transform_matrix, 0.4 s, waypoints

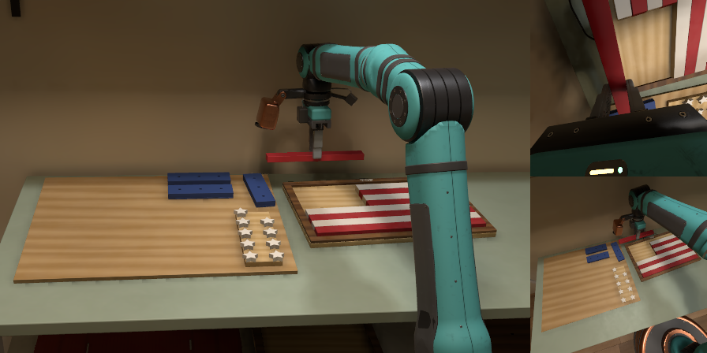R 760 337 108, -9 -6 -99, -94 -34 11, 27. Camera -910 201 823, 89 14 -43, 17 -98 5
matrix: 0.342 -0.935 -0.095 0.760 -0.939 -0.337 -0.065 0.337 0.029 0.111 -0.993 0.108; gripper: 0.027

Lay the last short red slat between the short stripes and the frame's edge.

matrix: 0.358 -0.923 -0.138 0.808 -0.933 -0.350 -0.084 0.186 0.029 0.159 -0.987 0.102; gripper: 0.020
